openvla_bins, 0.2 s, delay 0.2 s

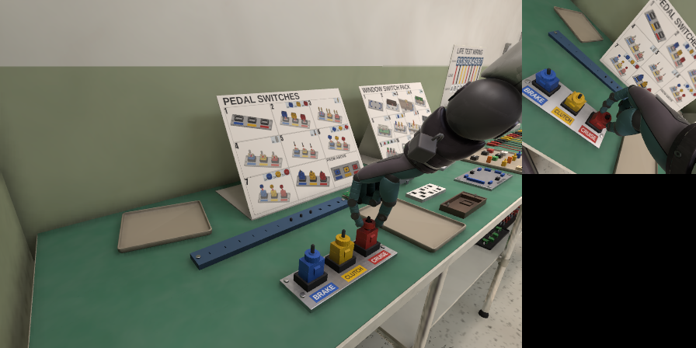R 197 83 501, 0 93 36, -66 -27 70, 0, tips 2 37 124, 29 59 125, 7 45 68, -10 42 61, -22 41 55. Base. Camera 330, 0 -93 -36

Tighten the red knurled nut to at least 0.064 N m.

128 128 128 128 128 128 0 130 127 127 126 129 128 128 128 128 128 128 128 128 128 128 128 128 128
